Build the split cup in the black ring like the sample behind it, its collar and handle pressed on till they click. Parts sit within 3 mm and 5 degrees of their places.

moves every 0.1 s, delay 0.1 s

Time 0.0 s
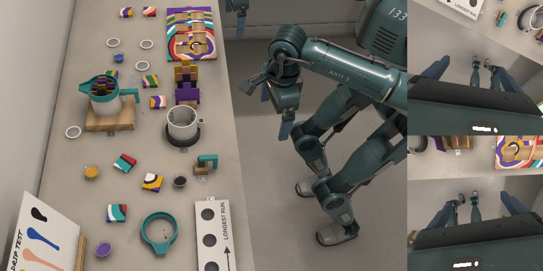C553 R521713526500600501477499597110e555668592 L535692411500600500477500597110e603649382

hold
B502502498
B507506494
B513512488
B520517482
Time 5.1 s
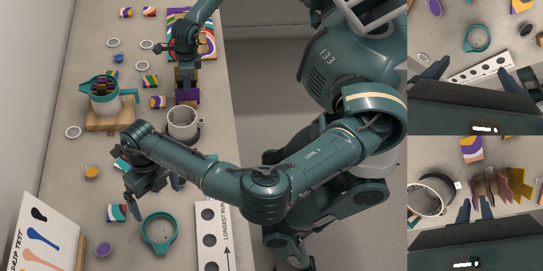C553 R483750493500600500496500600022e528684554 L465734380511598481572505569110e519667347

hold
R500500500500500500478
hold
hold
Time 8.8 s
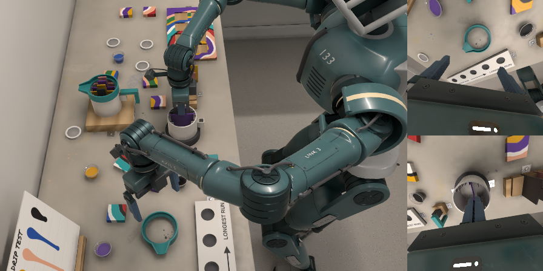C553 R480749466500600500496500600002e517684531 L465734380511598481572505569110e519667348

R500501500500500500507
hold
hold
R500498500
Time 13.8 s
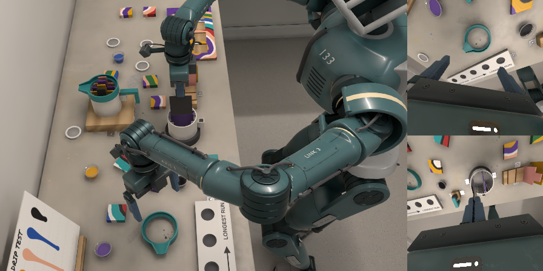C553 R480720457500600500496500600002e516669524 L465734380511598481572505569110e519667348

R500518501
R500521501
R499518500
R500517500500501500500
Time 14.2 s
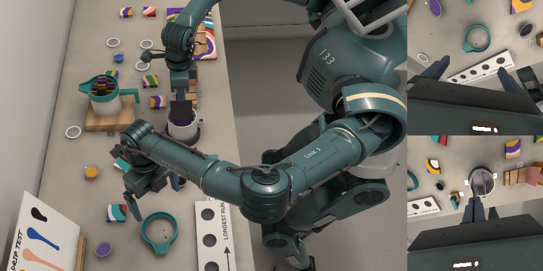C553 R480726458500600500496500600002e516672524 L465734380511598481572505569110e519667348

R500517500
R500520500
R500525500
R500531500
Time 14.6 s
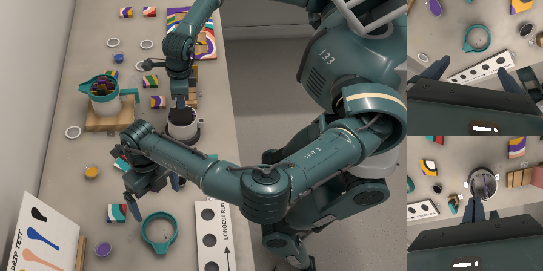C553 R480734458500600500496500600002e515676524 L465734380511598481572505569110e519667348

R500534500e499514498
R500529500
R500520500
R500510500
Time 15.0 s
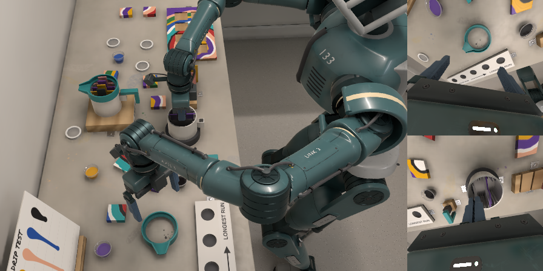C553 R480747458500600500496500600002e515681524 L465734380511598481572505569110e519666348

R500503500
hold
hold
R500501500500500500510
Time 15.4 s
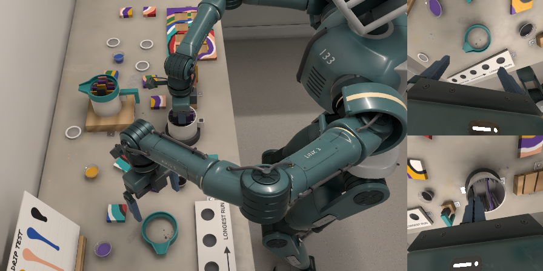C553 R480749458500600500496500600002e515683524 L465734380511598481572505569110e519666348

R500501500500500500507
hold
hold
R500493500
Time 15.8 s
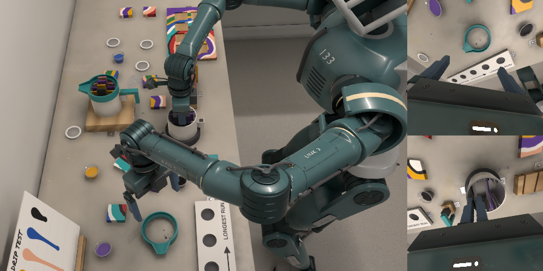C553 R480750458500600500496500600007e515683524 L465734380511598481572505569110e519667348

R500481500
R500472508
R501469521
R501476536
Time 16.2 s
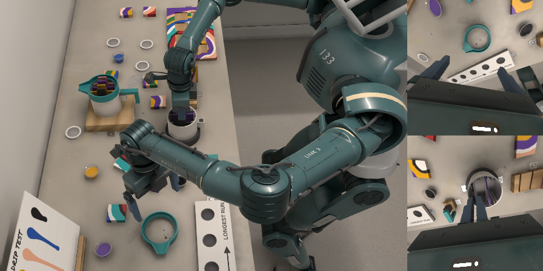C553 R480743459500600500496500600007e515679525 L465734380511598481572505569110e519666348

R501488547
R502498554500499500513
R502501556
R502501556
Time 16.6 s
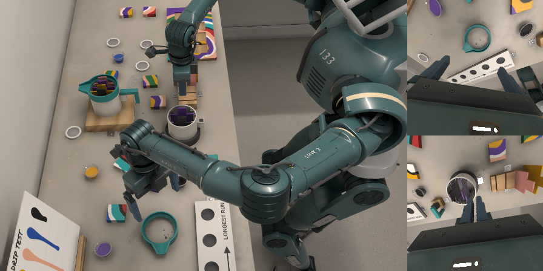C553 R481736477499600500496500600011e521676542 L465734380511598481572505569110e519667348

R502500556
R502502554e524498533
R501506547
R501513534
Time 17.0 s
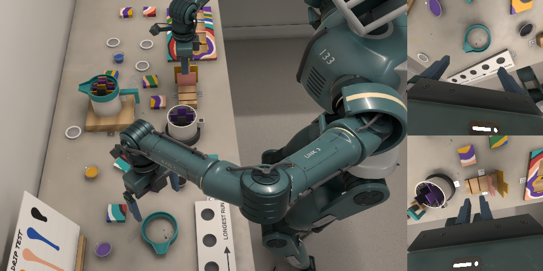C553 R482737501499600500495500600020e532676558 L465734380511598481572505569110e519667348

R501523520
R500527508
R499524502
R500517500
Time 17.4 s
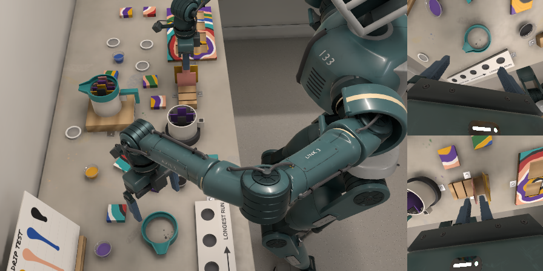C553 R483745511500600500495500600020e536680564 L465734380511598481572505569110e520667347

R500508500
hold
hold
hold
R500500500500500500480
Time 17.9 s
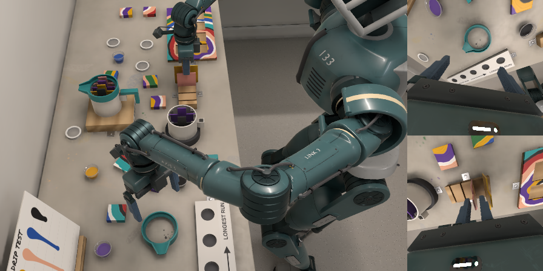C553 R483750511500600500495500600020e536682563 L465734380511598481572505569110e520667347

hold
hold
hold
hold
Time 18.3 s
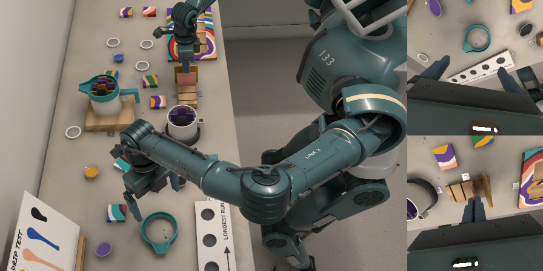C553 R483750511500600499495501600003e536682563 L465734380511598481572505569110e520667348

R500500501
R500494501
R500484501
R500471501
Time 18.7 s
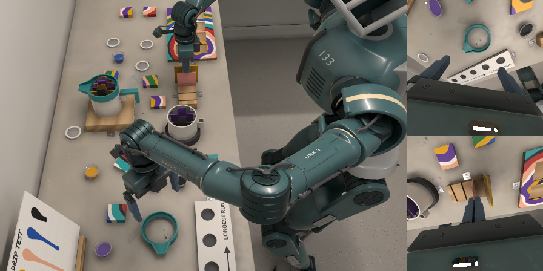C553 R483748511500600499496501600002e536682564 L465734380511598481572505569110e520667348

R500461501
R500456494
R499458482
R498469468e485483481
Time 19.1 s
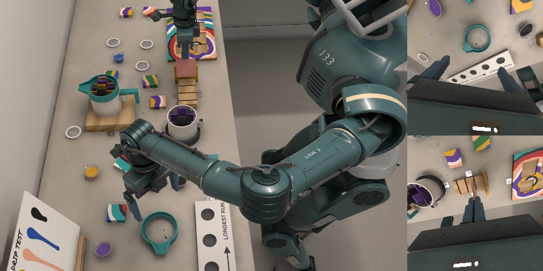C553 R483731510499600500496500600002e537676564 L465734380511598481572505569110e519667348

R498485457e479488473
R497496452e477493468
R497501450
R497500451
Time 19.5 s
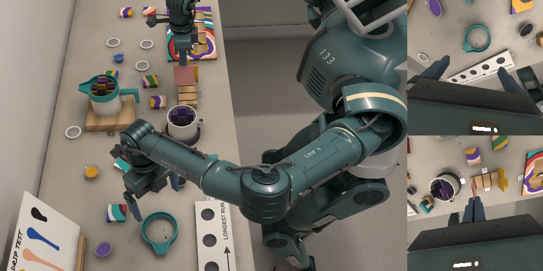C553 R481725491500600500496500600002e528670553 L465734380511598481572505569110e519666348

R498500453
R498500461
R498500472
R499500485
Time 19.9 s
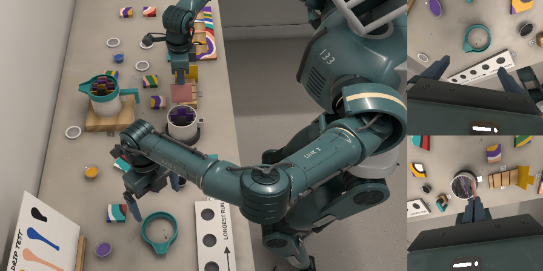C553 R480725473500600500495500600002e520670538 L465734380511598481572505569110e519666348

R500500494
R500500499500501500500
hold
R500500500500500500500
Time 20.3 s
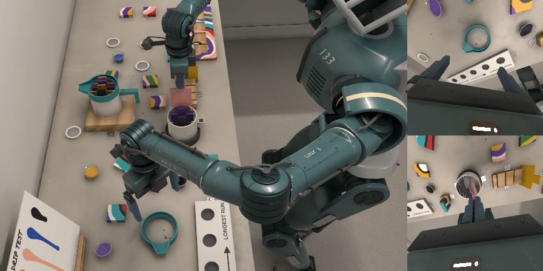C553 R480725470500600500496500600002e519670535 L465734380511598481572505569110e519666348

R500504500
R500510501
R500514501
R499515500
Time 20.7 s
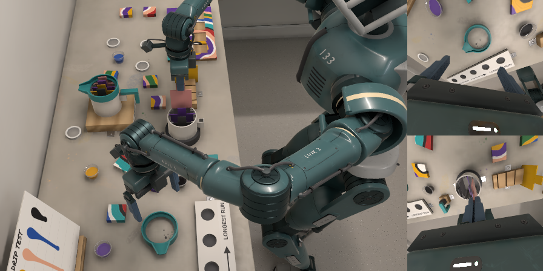C553 R480728470500600500496500600002e519671535 L465734380511598481572505569110e519666348

R500517500
R500522500
R500528500
R500535500
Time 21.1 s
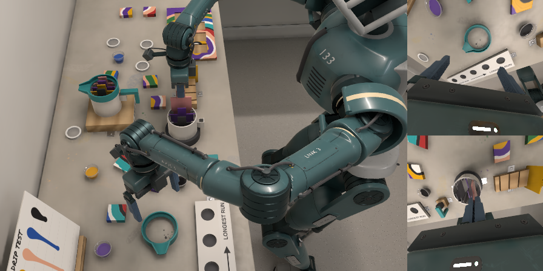C553 R479736470500600500496500600002e518675535 L465734380511598481572505569110e519666348

R500533500
R500525500
R500514500
hold
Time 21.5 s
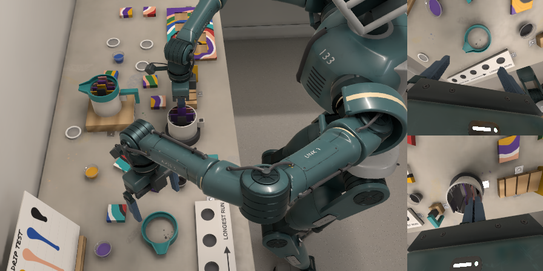C553 R479749470500600500496500600002e518682535 L465734380511598481572505569110e519667348

R500501500
hold
hold
R500501500500500500510
R500501500500500500507
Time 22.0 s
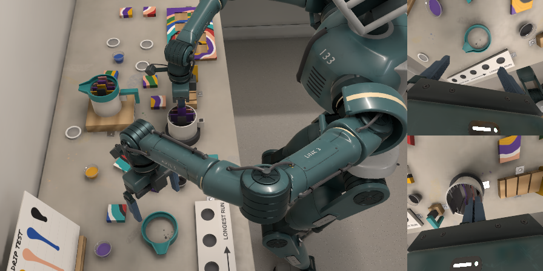C553 R479749470500600500496500600002e518682534 L465734380511598481572505569110e519666348

hold
hold
R500493500 L499504500500503499500
R500483500 L499512499499509498500
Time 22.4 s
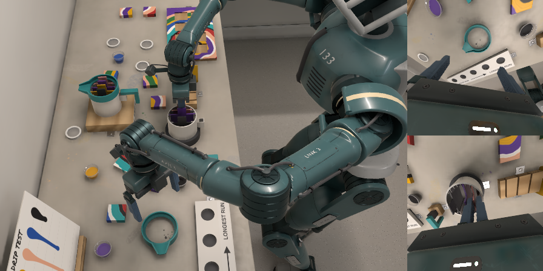C553 R480749470500600500496500600007e518682534 L465734380511598481572505569110e519667348

R500473507 L499519499497514497500
R501469518 L499522499496516496500
R501474532 L499523499497517496500
R501488544e517490535 L499523499497517496500
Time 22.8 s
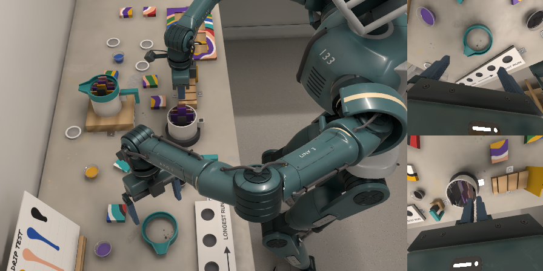C553 R480738475499600500496500600007e519678538 L465742379511596475585504553110e517669350

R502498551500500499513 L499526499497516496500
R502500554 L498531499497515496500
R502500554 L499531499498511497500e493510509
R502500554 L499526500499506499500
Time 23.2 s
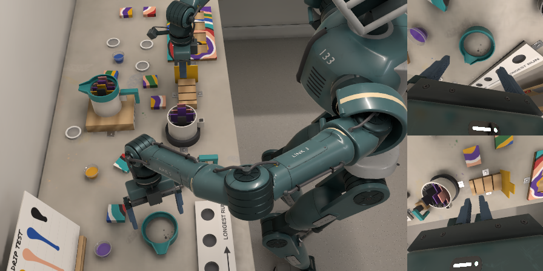C553 R481736497500600500496500600020e528675553 L464754379511594468595500532110e514675353

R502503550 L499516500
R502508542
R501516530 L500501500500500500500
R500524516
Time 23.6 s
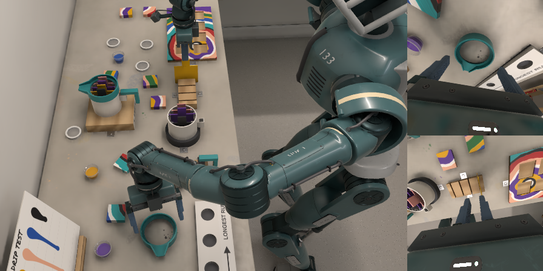C553 R482739517500600500496500600020e538677565 L464760379510594467596500529110e513677355

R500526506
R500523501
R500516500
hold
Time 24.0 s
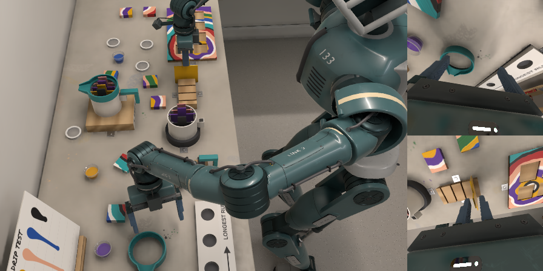C553 R482749520500600500496500600020e540681567 L464760379510594467596500529110e513677355

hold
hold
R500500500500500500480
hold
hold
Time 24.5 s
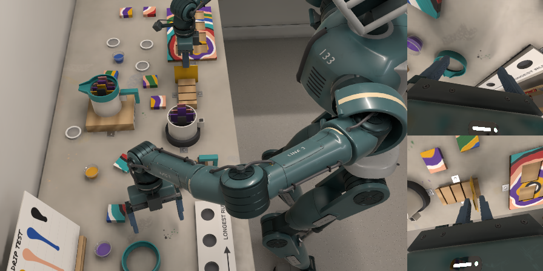C553 R482750520500600500496500600016e540682567 L464760379510594467596500529110e513677355

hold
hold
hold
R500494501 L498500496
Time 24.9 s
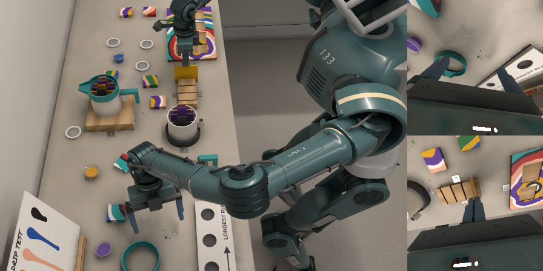C553 R482750519500600499496501600002e540682567 L464760379510594467596500529110e513677355

R500484501 L494500488500501500500
R500471501 L489500478500502500500
R500460501e501480500 L485500470500503500500
R500453498 L483500467500504500500
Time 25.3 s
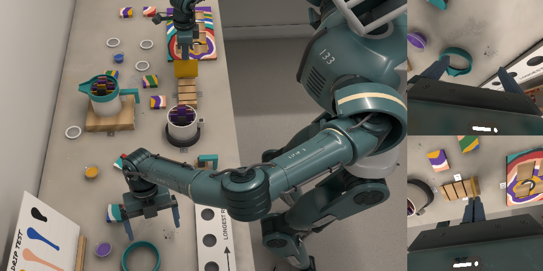C553 R482741520500600500496500600002e540680567 L461760372510594467596500527110e513678354

R500451494 L484500467500504500500
R500459484 L486500472500503501500
R499472468 L490499480
R498485455 L494500488500501500500
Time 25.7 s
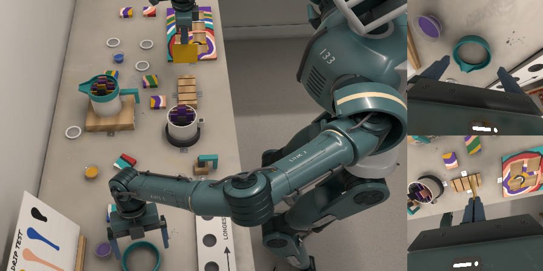C553 R482722515500600500496500600002e540671566 L454760359508594467598500522110e514680352

R498495450 L497500495
R499499449e478494470
R499500449e479495468
R499500449e480497466
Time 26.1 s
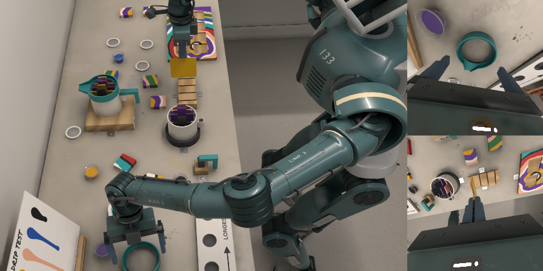C553 R481720494500600500496500600002e530668554 L453760357508594467598499521110e514680352

R499500449e481497463
R499500451e483497462
R499500454
R499500461
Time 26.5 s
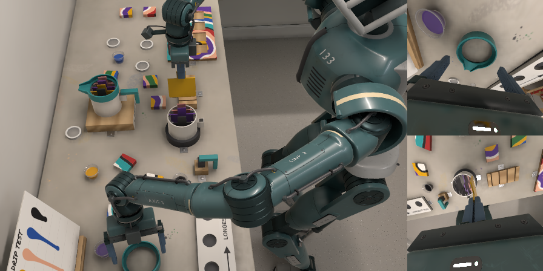C553 R480720472500600501496499600002e521666538 L453760357508594467598500521110e514680352

R499500472
R499500485
R500500494
hold
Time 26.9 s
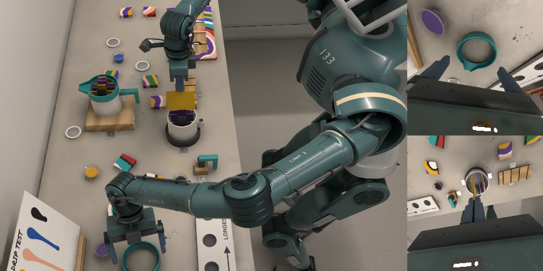C553 R480720462500600500496500600002e517666528 L453760357508594467598500521110e514680352

hold
hold
R500510501
R500519501
R500521501
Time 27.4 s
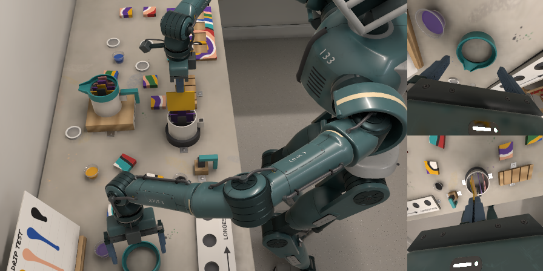C553 R480721462500600500496500600002e517667528 L453760357508594467598500521110e514680352

R499518500
R500517500
R500516500
R500519500
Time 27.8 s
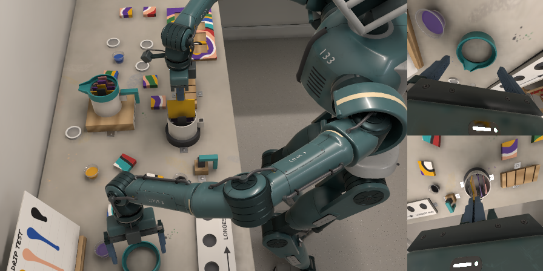C553 R480730462500600500496500600002e516671528 L453760357508594467598500521110e514680352

R500524500
R500531500
R500535500
R500530500
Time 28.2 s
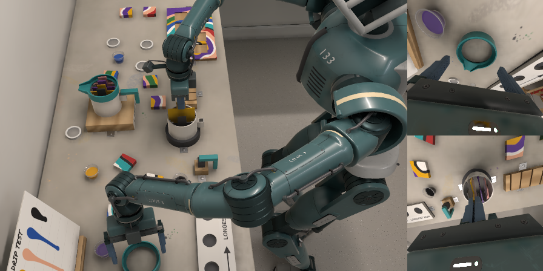C553 R480740462500600500496500600002e516677528 L453760357508594467598500521110e514680352

R500520500
R500510500
R500503500500501500500
hold
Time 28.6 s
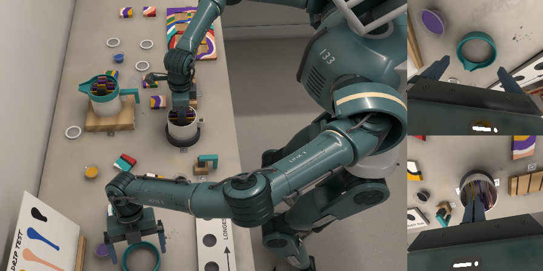C553 R480749462500600500496500600002e516681527 L453760357508594467598500521110e514680352

hold
R500500500
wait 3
R500500500500500500510
R500500500500500500507
